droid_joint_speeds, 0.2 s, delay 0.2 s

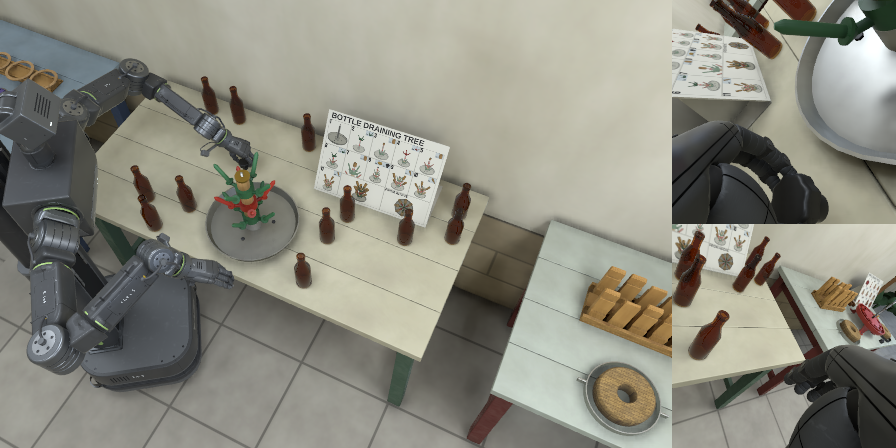R joints 137 86 -122 129 76 -72 44, 440 -330 348, 0 0 -100, 100 0 0, 81, tips 13 -10 103, 18 89 104, 3 90 105, -11 90 102, -24 88 86. L joints 56 61 -81 101 41 -42 30, 533 272 81, 7 16 -99, -91 42 0, 32, tips 13 -17 104, 21 -62 105, 5 -60 105, -8 -35 48, -18 -35 44. Torso joints 708. Base. Camera 666 -1094 1727, 7 54 -84, 99 -16 -1

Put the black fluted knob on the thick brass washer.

[0.05, 0.01, -0.06, 0.01, -0.01, 0.01, 0.00, 0.00, 0.000, 0.000, 0.000, 0.000, 0.000, 0.000, 0.000, 0.000, 0.000, 0.000, 0.000, 0.000, 0.000, 0.000, 0.000, 0.03, 0.00, -0.05, 0.00, -0.02, 0.02, 0.04, 0.79, 0.000, 0.000, 0.000, 0.000, 0.000, 0.000, 0.000, 0.000, 0.000, 0.000, 0.000, 0.000, 0.000, 0.000, 0.000, 0.017, 0.000, 0.000, 0.00]
